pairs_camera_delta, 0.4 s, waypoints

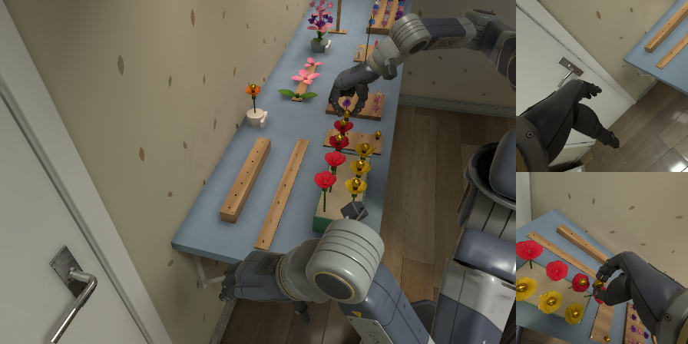R 231 -157 1024, 6 73 68, -95 -17 27, 18, tips 15 30 125, 23 64 125, 6 63 125, -10 40 64, -21 40 57. L 19 197 619, 7 73 68, 84 33 -43, 96, tips 15 12 123, 21 -106 124, 4 -106 125, -13 -107 122, -28 -104 102. Base. Camera 872, -6 -73 -69

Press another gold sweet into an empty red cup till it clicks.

R: position x=-34 y=+69 z=-31 rotation rx=-0.1 ry=+0.1 rz=+0.0 grip=-3 thumb thumb_x=+0 thumb_y=+2 thumb_z=-1 index index_x=+0 index_y=-1 index_z=+0 middle middle_x=+0 middle_y=-1 middle_z=+0 ring ring_x=+0 ring_y=+0 ring_z=+1 little little_x=+0 little_y=+0 little_z=+0 | L: position x=+0 y=+1 z=+0 rotation rx=+0.1 ry=+0.0 rz=+0.0
